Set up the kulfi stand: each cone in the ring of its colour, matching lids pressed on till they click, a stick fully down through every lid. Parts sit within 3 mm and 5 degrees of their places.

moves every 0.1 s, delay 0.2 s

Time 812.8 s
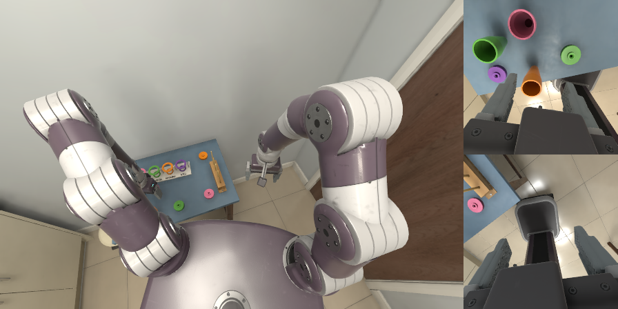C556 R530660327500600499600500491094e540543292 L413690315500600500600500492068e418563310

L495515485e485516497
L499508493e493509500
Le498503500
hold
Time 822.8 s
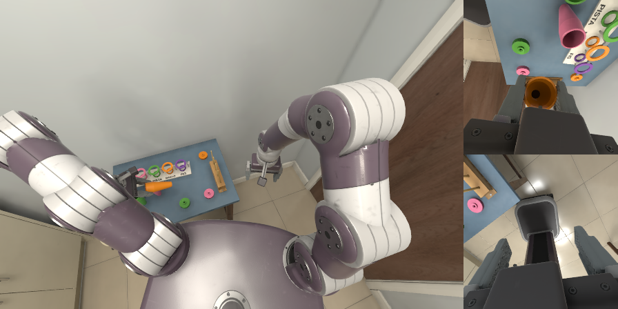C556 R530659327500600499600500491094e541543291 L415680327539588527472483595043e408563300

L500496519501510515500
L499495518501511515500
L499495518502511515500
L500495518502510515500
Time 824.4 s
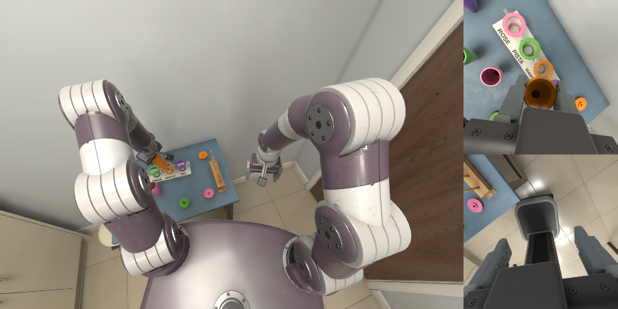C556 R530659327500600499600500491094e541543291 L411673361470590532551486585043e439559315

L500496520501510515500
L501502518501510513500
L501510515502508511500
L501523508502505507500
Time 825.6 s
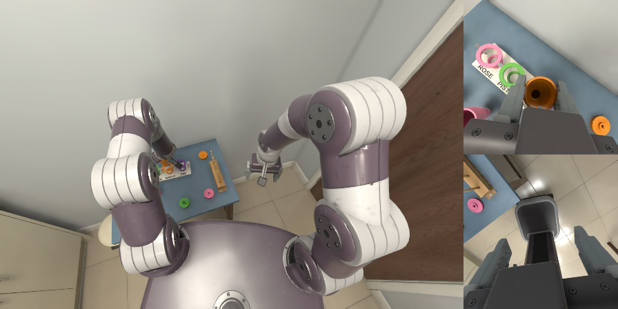C556 R530659327500600499600500491094e541542291 L411687373454578542568500573043e443577325

hold
L500509499
L500520499
L501528499
L501528499
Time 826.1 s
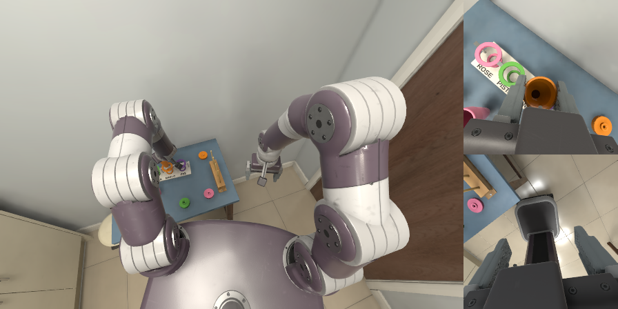C556 R530659327500600499600500491094e541542291 L411692373454579542568501573043e443581327

L501521498
L501513498
L501508499
L501507498500500500513
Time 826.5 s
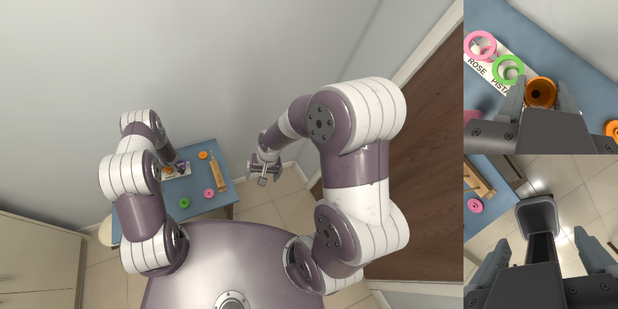C556 R530659327500600499600500491094e541542291 L411702372454578542568500573043e442590329

L500504499
hold
hold
L501498499
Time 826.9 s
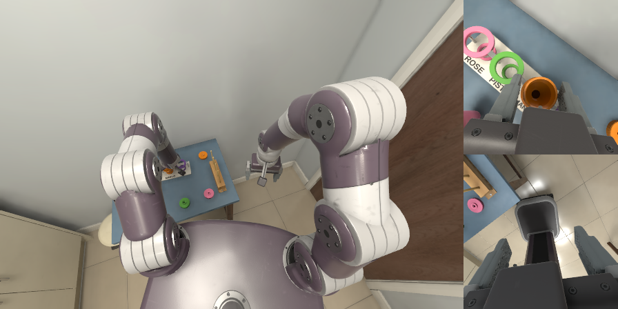C556 R530659327500600499600500491094e541542291 L411704372454579542568501573056e442592330

hold
hold
hold
L503490496
L506479493500501500500
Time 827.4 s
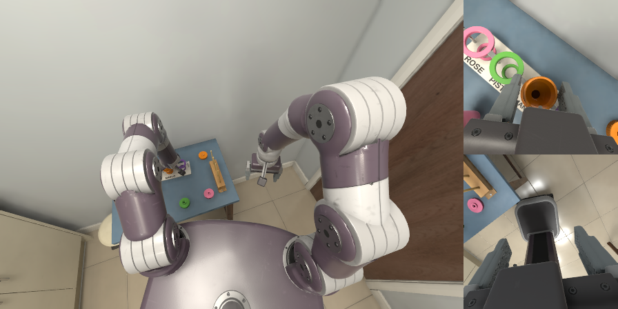C556 R530659327500600499600500491094e541542291 L411704372454579542568501573056e442592330

L507471489500502499500
L505470484499503498500
L498477479496506495500
L490488475493509493504
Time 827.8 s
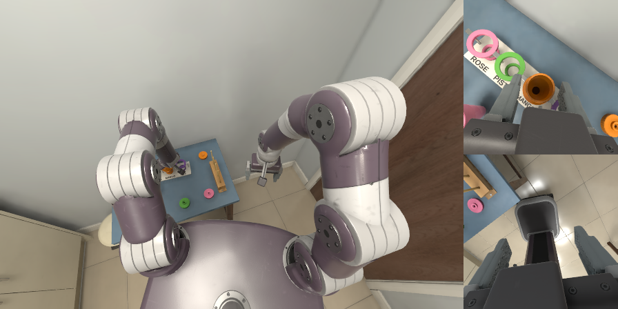C556 R530659327500600499600500491094e541542291 L413695369456579543570500572056e443581325

L486496473491511492500
L484499473490512492508
L484499472489513494500
Re500500501 L484498472488514496512e481493481
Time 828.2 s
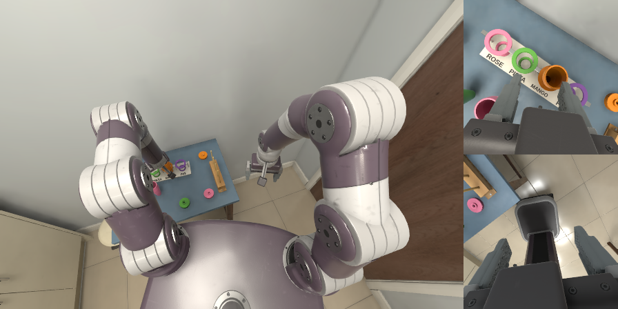C556 R530659327500600499600500491094e541542291 L409691359471587539579499561056e433574316

L484498471486514498500
L483499471485513499500
L483501471485514499500
L482504471486514498500
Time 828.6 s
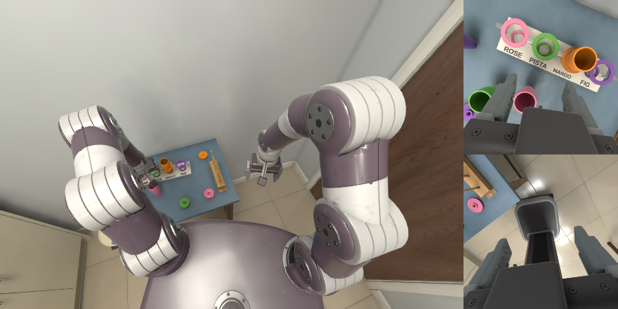C556 R530659327500600499600500491094e541542292 L402690348483595527590504544068e426571310

L482506471488514496500
L483506472489514495500
L484506473490513495500
L485506475491511495500
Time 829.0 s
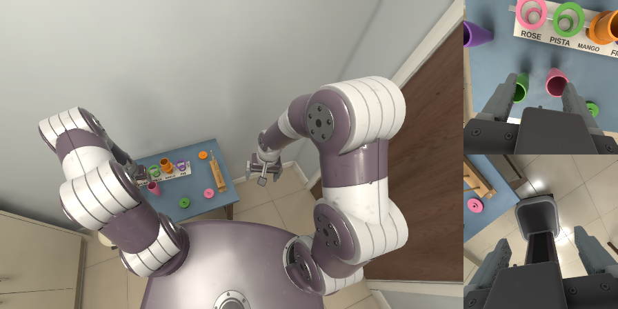C556 R530659327500600499600500491094e541542291 L395693336491599511597506523068e417572308

L490505480494508496500
L494503487496505497500
L497501494
hold
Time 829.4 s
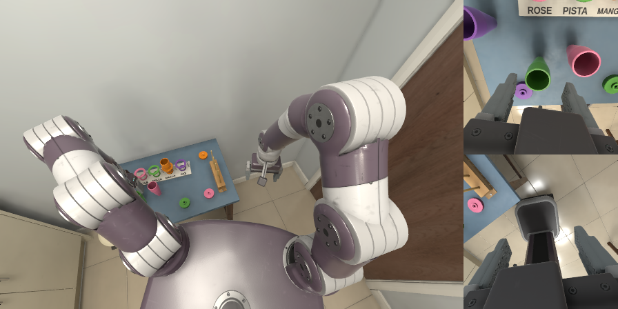C556 R530659327500600499600500491094e541542292 L390695326500600501600500508068e412575306

hold
hold
L502506500
L503514500
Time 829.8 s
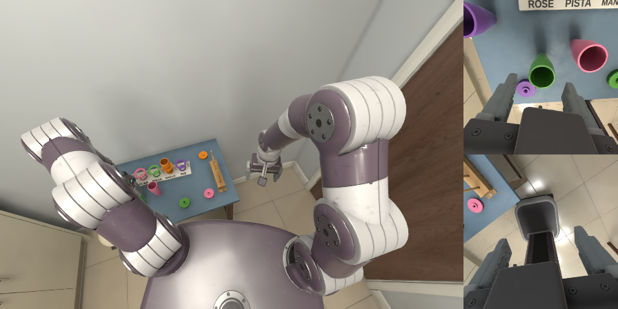C556 R530659327500600499600500491094e541542292 L389696326501600500600499507068e411575306

L503521500
L502524499
L501519499
L501511499
